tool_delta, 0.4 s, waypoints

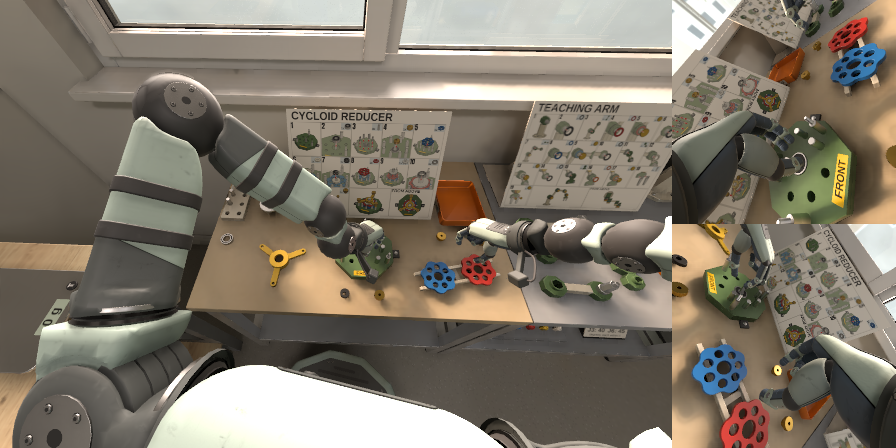R 303 516 271, -1 100 1, -54 -1 84, 26, tips 13 12 105, 12 66 105, 5 36 62, -9 34 56. L 85 565 300, 7 100 3, -65 7 -75, 19, tips 12 -23 105, 20 -55 105, 5 -55 105, -8 -34 55. Base. Head 12 56. Camera 637, 0 83 55, 100 0 0

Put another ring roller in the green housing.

R501501500500500500501t500499500i500500500m500500500r500500500 L356542479496500514500t500500500i500500501m500500500r500500500 B500500500
